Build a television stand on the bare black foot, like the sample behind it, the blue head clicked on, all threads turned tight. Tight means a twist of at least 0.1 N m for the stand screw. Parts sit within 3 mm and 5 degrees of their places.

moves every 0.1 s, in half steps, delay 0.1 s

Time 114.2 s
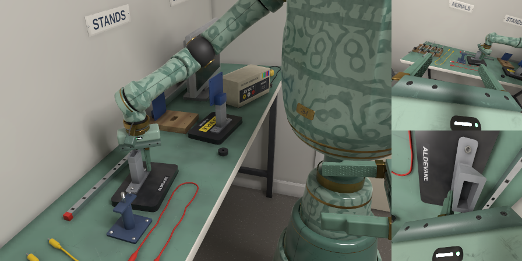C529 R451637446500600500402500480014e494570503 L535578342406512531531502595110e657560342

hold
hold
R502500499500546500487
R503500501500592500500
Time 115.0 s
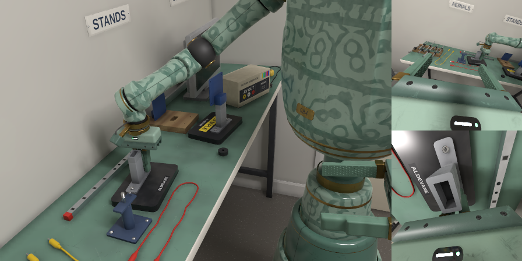C529 R451637446500600500406501534010e495571503 L535578342406512531531502595110e657560342

R502500499500568500500
R502500499500518500510
R503500501500458500504
R501498502500412500500
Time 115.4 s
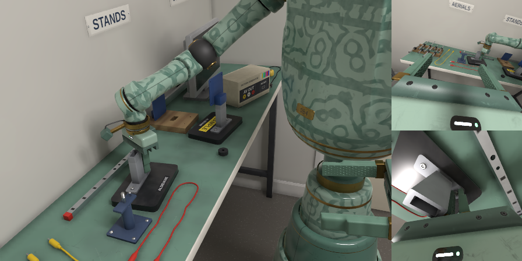C529 R451637446500600500434501575010e496572502 L535578342406512531531502595110e657560342

R498498501500388500500
R498500501500384500500
R498500501500388500500
R498500501500394500500
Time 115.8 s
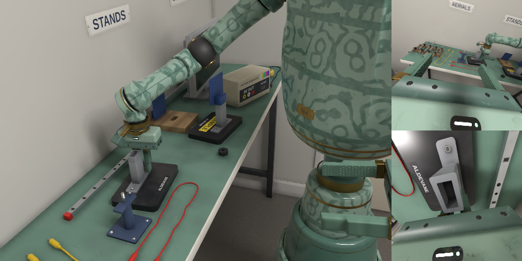C529 R451637446500600500402500521014e495570503 L535578342406512531531502595110e657560342

R498498501500434500500
R500498500500482500486
R500500500498542501500
R502500499498588501500
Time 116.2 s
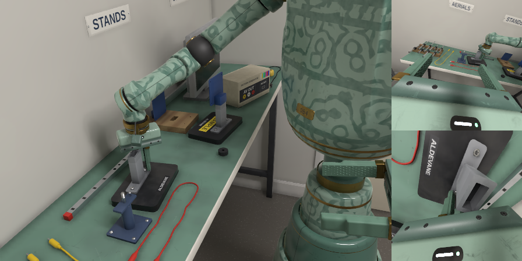C529 R451637446500600500407500463010e494570503 L535578342406512531531502595110e657560342

R502500499500610500500
R502500499500614500500
R502500499500614500500
R502500499500606500500
